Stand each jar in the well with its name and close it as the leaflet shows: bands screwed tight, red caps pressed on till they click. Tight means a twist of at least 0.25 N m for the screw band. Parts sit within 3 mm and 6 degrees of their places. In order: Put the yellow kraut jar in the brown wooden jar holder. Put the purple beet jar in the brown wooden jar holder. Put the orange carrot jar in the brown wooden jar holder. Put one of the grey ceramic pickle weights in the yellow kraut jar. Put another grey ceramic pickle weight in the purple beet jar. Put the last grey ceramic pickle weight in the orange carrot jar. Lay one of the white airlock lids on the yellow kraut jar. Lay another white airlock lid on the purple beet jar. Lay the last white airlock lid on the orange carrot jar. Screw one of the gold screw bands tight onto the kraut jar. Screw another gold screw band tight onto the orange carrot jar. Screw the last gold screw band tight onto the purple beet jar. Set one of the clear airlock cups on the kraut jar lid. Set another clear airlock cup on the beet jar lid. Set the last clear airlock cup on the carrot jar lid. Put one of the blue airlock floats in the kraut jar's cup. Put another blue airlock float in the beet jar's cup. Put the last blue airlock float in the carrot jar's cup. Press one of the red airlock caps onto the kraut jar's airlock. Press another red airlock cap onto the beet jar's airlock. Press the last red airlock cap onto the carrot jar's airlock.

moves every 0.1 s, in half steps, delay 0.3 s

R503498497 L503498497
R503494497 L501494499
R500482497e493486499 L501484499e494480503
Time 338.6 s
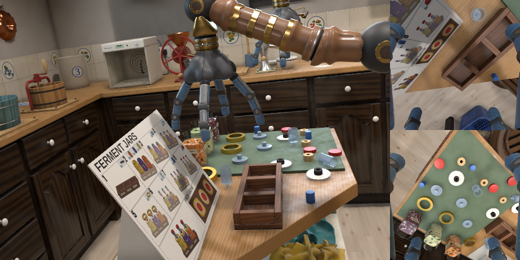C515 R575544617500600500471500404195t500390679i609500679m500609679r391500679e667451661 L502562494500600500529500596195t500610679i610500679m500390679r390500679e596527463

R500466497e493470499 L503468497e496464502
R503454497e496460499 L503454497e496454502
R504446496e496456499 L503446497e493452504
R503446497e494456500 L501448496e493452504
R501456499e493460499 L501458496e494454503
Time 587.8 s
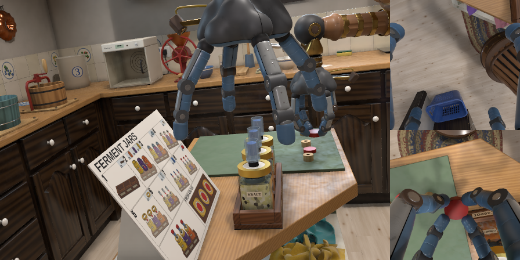C515 R571585526500600500406500465036t500475679i529500679m500530679r473500679e678511539 L513535393500600500477500597195t500610679i610500679m500390679r390500679e609500414

R425444416
R425450416
R423454415
R419462414
R416470414499498501500
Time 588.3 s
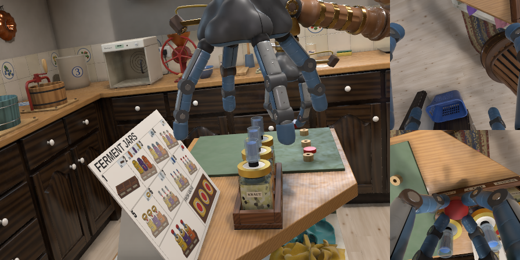C515 R550569503500600500406500466036t500475678i529500679m500530679r473500679e651517535 L513535393500600500477500597195t500610679i610500679m500390679r390500679e609500414

R418482418
R421496424499498501500
R440508444
R465514467496498502500
R485512486
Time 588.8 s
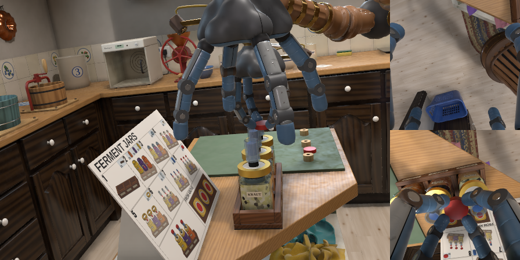C515 R527562479500600501406501465036t500475678i529500679m500530679r473500679e620515528 L513535393500600500477500597195t500610679i610500679m500390679r390500679e609500414

Ri485501493
hold
hold
hold
hold
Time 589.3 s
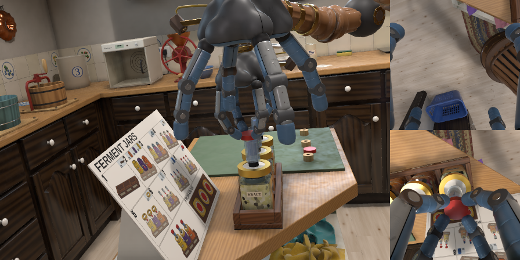C515 R520564473500600500407500464036t500475678i529500679m500530679r473500679e609512524 L513535393500600500477500597195t500610679i610500679m500390679r390500679e609500415

hold
R503500503
hold
hold
hold
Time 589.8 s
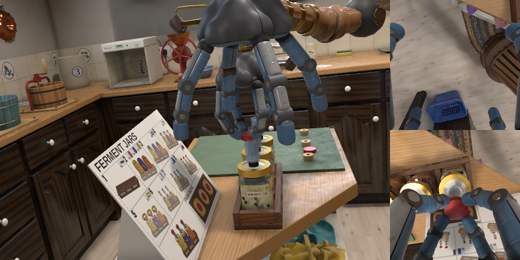C515 R520564473500600499407500464036t500475678i529500679m500530679r473500679e610512524 L513535393500600500477500597195t500610679i610500679m500390679r390500679e609500414

R506500500503500503500
R508500500504500504500
R507500501
R504502501
R501508501
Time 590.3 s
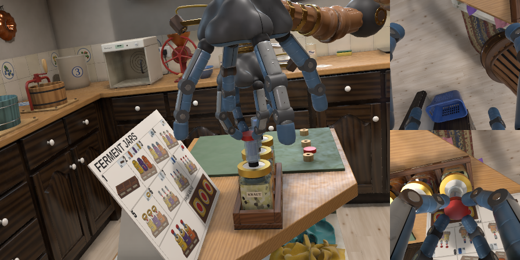C515 R520565473499600501407499464036t500475678i529500679m500530679r473500679e610512524 L513535393500600500477500597195t500610679i610500679m500390679r390500679e609500415

R501510501
R501508501
R503506500
hold
hold
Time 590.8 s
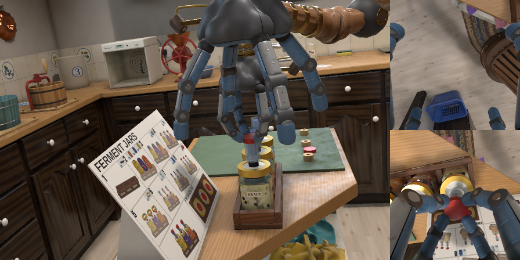C515 R520566473498600501407499464036t500475678i529500679m500530679r473500679e611513524 L513535393500600500477500597195t500610679i610500679m500390679r390500679e609500415

R501498501
hold
R501500501
R503504500
R503506500
R503508500t500509496i485502492m500483492
R501508501
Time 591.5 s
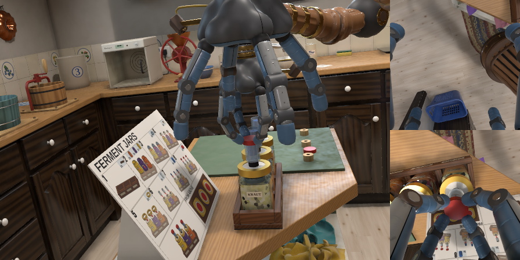C515 R520567473498600501407499464036t500475678i529500679m500530679r473500679e611513524 L513535393500600500477500597195t500610679i610500679m500390679r390500679e609500415

R501508501
hold
R501500501
R501494501
R501490501
R503486500
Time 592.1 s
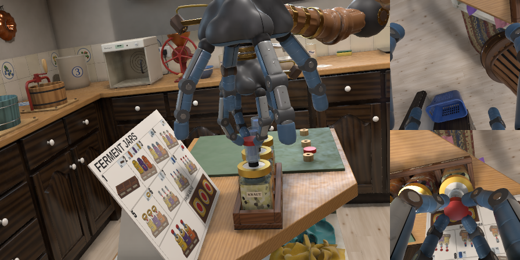C515 R520568473498600501407498464036t500474679i528500678m500530679r473500679e611513524 L513535393500600500477500597195t500610679i610500679m500390679r390500679e609500414

hold
hold
hold
R501498501i486501494m501483492r516501492
R501498501
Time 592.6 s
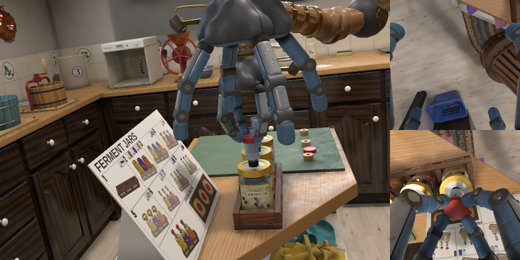C515 R520566473498600501407499464036t500474679i528500678m500530679r473500679e611513524 L513535393500600500477500597195t500610679i610500679m500390679r390500679e609500414

hold
hold
R503504503499498501500
R503508503
R503506500
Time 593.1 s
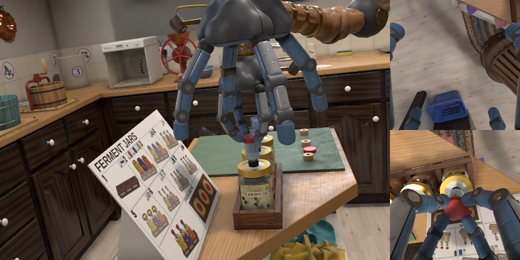C515 R520566473498600501407499464036t500474679i529500679m500530679r473500679e611513524 L513535393500600500477500597195t500610679i610500679m500390679r390500679e609500414

R503504500
hold
hold
Rt500507497i489501495m501487494r511501495
Rt500502499i496500498m500496498r504500498
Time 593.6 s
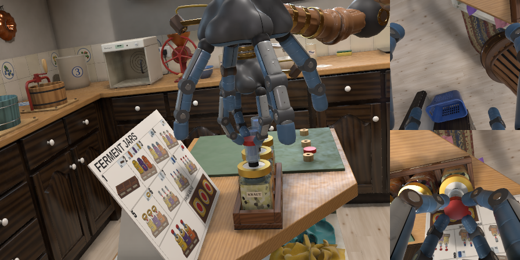C515 R520568473498600501407498463036t500474679i529500679m500530679r473500679e612513524 L513535393500600500477500597195t500610679i610500679m500390679r390500679e609500415

Rt500499500i501500500m500501500r499500500
Rt500499500i501500500m500501500r499500500
Rt500498500i502500500m500501500r498500500
Rt500498500i502500500m500502500r498500500
Rt500493500i506500500m500505500r494500500
Rt500488500i511500500m500512500r489500500
Rt500487500i511500500r488500500
Ri507500500m500506500
hold
Rt500499500
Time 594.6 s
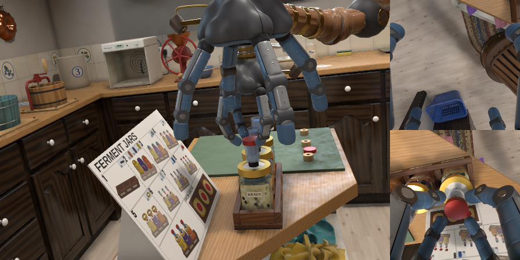C515 R520568473498600501407498463056t500464679i538500679m500539679r464500679e612513524 L513535393500600500477500597195t500610679i610500679m500390679r390500679e609500415

hold
R501486501
R504470504
R518462522
R534462545500496500500
R552472570500494500500
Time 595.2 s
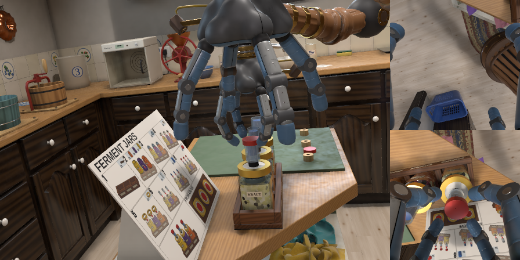C515 R520567473498600501407498463066t500458679i542500679m500543679r458500679e612513524 L513535393500600500477500597195t500610679i610500679m500390679r390500679e609500415

R564486590500494500500
R570502598501494499500
R570516598501494499500
R567528595501494499500
R567536592503494497500
